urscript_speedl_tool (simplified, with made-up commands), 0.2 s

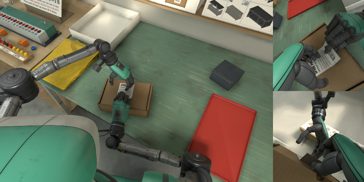R -109 735 464, 18 41 90, 8 -91 40, 9, tips 15 28 125, 15 62 125, 7 44 74, -10 40 65, -22 39 59. L -125 724 519, -25 97 -6, -94 -23 25, 60, tips 15 -9 124, 21 -84 126, 3 -85 126, -12 -85 121, -27 -87 109. Base. Camera 838, -5 83 56, 100 6 0

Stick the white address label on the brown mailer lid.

right: speedl(in_tool([0.000, 0.000, 0.000, 0.00, 0.00, 0.00]), a=5)
right: rq_move(237)
right: set_thumb([-0.003, 0.007, 0.000])
right: set_index([0.000, 0.000, 0.000])
right: set_middle([0.000, 0.000, 0.000])
right: set_ring([0.000, 0.000, 0.000])
right: set_little([0.000, 0.000, 0.000])
left: speedl(in_tool([-0.006, -0.013, 0.049, 0.00, 0.00, 0.00]), a=5)
left: rq_move(96)
left: set_thumb([0.000, 0.000, 0.000])
left: set_index([0.000, 0.000, 0.000])
left: set_middle([0.000, 0.000, 0.000])
left: set_ring([0.000, 0.000, 0.000])
left: set_little([0.000, 0.000, 0.000])
set_base([0.000, 0.000, 0.00])
